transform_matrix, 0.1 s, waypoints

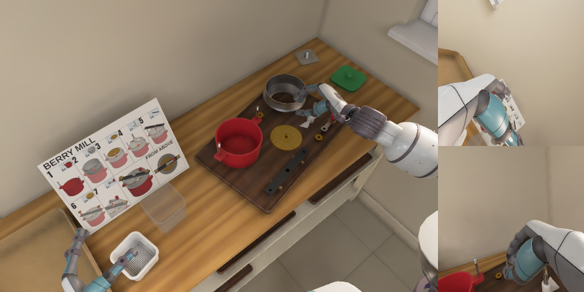R 762 -134 203, 47 57 -68, 88 -32 34, 28, tips 22 33 153, 30 81 155, 6 82 155. L 419 559 344, 76 -65 8, -65 -75 12, 119, tips 21 13 152, 30 -130 154, 6 -130 154. Base. Camera 65 381 1146, 54 -17 -82, -32 -95 -2
right matrix: 0.027 0.884 0.467 0.762 0.756 -0.324 0.569 -0.134 0.655 0.338 -0.676 0.203; gripper: 0.028; thumb: 0.022 0.033 0.153; index: 0.030 0.081 0.155; middle: 0.006 0.082 0.155
left matrix: 0.018 -0.649 0.760 0.419 0.139 -0.751 -0.645 0.559 0.990 0.117 0.076 0.344; gripper: 0.119; thumb: 0.021 0.013 0.152; index: 0.030 -0.130 0.154; middle: 0.006 -0.130 0.154
base: 0.000 0.000 0.000

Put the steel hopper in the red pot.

right matrix: 0.013 0.887 0.462 0.784 0.815 -0.277 0.509 -0.146 0.580 0.369 -0.726 0.191; gripper: 0.024; thumb: 0.022 0.037 0.152; index: 0.030 0.078 0.154; middle: 0.006 0.080 0.154
left matrix: 0.019 -0.650 0.760 0.419 0.139 -0.751 -0.646 0.559 0.990 0.118 0.076 0.344
